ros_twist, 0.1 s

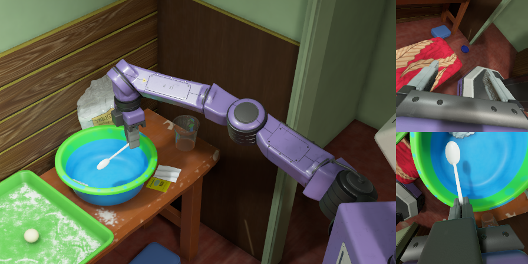R 535 -627 661, -7 4 -100, 42 -91 -6, 7. L 446 25 604, -22 -79 -57, -96 7 27, 94. Camera 506 607 1713, -9 -77 -63, -100 8 4

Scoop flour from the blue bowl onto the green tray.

right_twist: {linear: {x: 0.000, y: 0.000, z: 0.000}, angular: {x: 0.00, y: 0.00, z: 0.00}}
right_gripper: {position: 0.000}
left_twist: {linear: {x: 0.000, y: 0.000, z: 0.000}, angular: {x: 0.00, y: 0.00, z: 0.00}}
left_gripper: {position: 0.094}
